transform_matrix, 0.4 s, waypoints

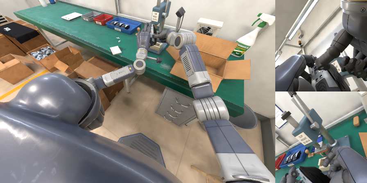R 665 278 203, 4 95 -30, 99 -8 -14, 28, tips 16 17 106, 16 76 108, 6 44 74, -10 40 66, -21 38 59. L 649 310 186, 92 27 -27, -21 -22 -95, 96, tips 13 8 123, 23 -116 119, 4 -109 125, -10 -67 122, -28 -68 109. Camera 93 40 480, 46 30 -83, 54 -84 0
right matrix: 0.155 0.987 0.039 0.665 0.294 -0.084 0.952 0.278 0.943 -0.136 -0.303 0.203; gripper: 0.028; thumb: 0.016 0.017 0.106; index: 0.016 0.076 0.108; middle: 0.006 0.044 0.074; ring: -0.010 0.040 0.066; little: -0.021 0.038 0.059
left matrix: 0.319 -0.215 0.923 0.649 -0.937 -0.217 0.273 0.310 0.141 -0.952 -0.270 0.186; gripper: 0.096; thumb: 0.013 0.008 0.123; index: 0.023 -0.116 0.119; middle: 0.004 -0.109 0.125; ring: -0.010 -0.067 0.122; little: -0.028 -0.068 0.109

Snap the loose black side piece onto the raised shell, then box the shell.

right matrix: 0.141 0.987 0.081 0.682 0.353 -0.126 0.927 0.217 0.925 -0.102 -0.366 0.216; middle: 0.006 0.044 0.073; ring: -0.010 0.040 0.065; little: -0.021 0.039 0.059
left matrix: 0.297 -0.398 0.868 0.665 -0.954 -0.163 0.251 0.298 0.041 -0.903 -0.428 0.200; gripper: 0.090; thumb: 0.012 -0.016 0.125; index: 0.020 -0.099 0.125; middle: 0.005 -0.096 0.127; ring: -0.010 -0.066 0.122; little: -0.027 -0.068 0.109
